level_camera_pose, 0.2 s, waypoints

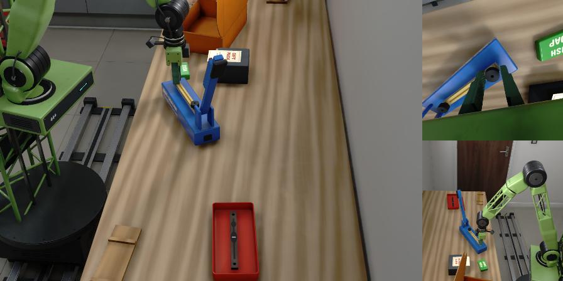R -128 1013 1584, 0 100 0, 3 0 100, 32. Base. Camera 1088, -1 62 78, 100 2 0
R468753646500600500503500600032 B500500500

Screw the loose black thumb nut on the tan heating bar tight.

R468753646500600501503499600034
